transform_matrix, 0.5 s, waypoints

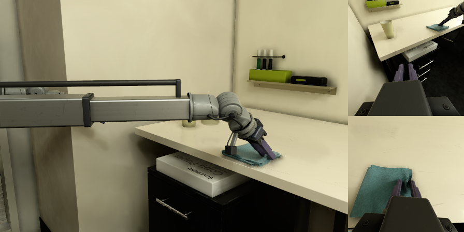R 913 -672 759, 72 -6 -69, -9 -100 0, 24. L 641 -145 814, 78 -42 -47, -47 -88 0, 13. Camera 149 -1140 1068, 63 74 -22, 76 -65 0
right matrix: 0.690 -0.086 0.719 0.913 -0.060 -0.996 -0.061 -0.672 0.721 -0.001 -0.693 0.759; gripper: 0.024
left matrix: 0.411 -0.470 0.781 0.641 -0.220 -0.883 -0.415 -0.145 0.885 -0.001 -0.467 0.814; gripper: 0.013

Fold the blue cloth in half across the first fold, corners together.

right matrix: 0.690 -0.086 0.719 0.913 -0.062 -0.996 -0.059 -0.672 0.721 -0.003 -0.693 0.758; gripper: 0.015
left matrix: 0.411 -0.470 0.781 0.641 -0.220 -0.883 -0.415 -0.145 0.885 -0.001 -0.466 0.814
